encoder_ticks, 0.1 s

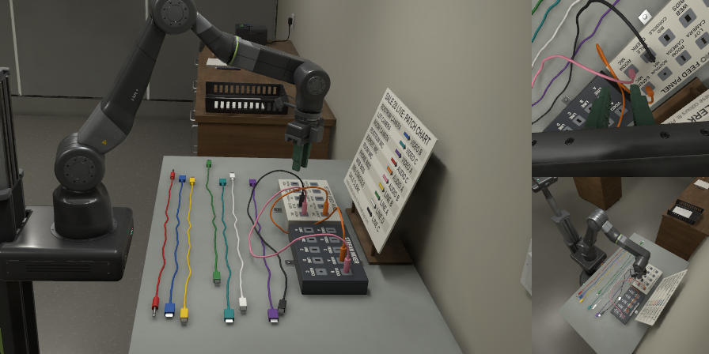R joints -9 38 68 3 76 48, 610 31 1049, -5 4 -100, 64 77 0, 24. Torso joints 475. Base. Camera 369 -1478 1664, 9 91 -39, 100 -8 6
1947,2479,2826,2082,2913,2593,24,475,0,0,2048

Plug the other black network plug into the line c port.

2004,2502,2797,2091,2990,2337,24,475,0,0,2048
